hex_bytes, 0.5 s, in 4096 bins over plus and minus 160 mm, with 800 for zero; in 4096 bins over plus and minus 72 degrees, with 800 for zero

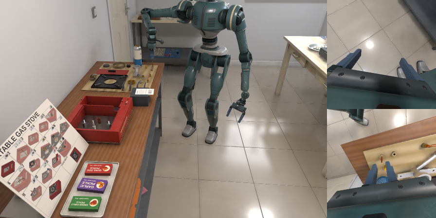R -95 713 1928, 0 100 0, -12 0 -99, 24. L 563 1150 1684, -42 84 -34, -60 2 80, 110. Base. Camera 1618, 0 53 85, 100 1 0

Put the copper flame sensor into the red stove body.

7FE803A92800800800C6F800800800800800800000800800800
